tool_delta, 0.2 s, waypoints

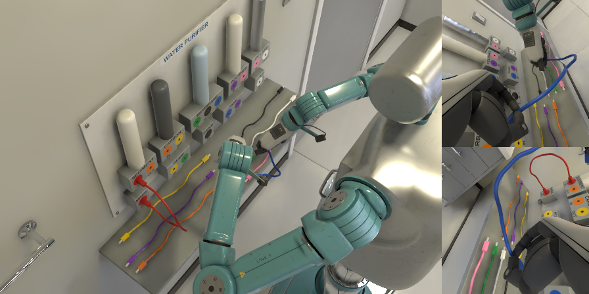R 142 1251 891, -13 95 29, -87 3 -49, 0, tips 18 38 105, 19 55 108, 7 45 63. L 21 1100 733, -25 97 6, -22 0 -98, 0, tips 18 -36 107, 19 -51 108, 7 -45 62. Base. Camera 2273, 0 81 58, 100 0 0

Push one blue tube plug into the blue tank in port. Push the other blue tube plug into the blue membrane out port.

R500500500t500505497i501494497m500499500 L500500500t501485491i503514490m500500500 B501491500
